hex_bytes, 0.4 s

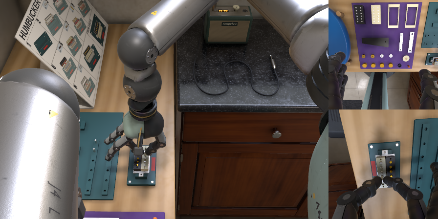R -53 709 491, -3 100 0, -100 -3 1, 1, tips 0 -11 145, 23 86 141, 0 7 147, -23 93 137. L -155 513 194, 0 100 0, 10 0 100, 126, tips 0 76 145, 23 -74 147, 0 -74 147, -23 -74 147. Base. Camera 769, 0 75 66, 100 0 0

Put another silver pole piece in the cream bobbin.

7EC7FE82E8197E87FFFF38008008008008008008008008008008008008047FE802800800800000800800800800800800800800800800800800800800800
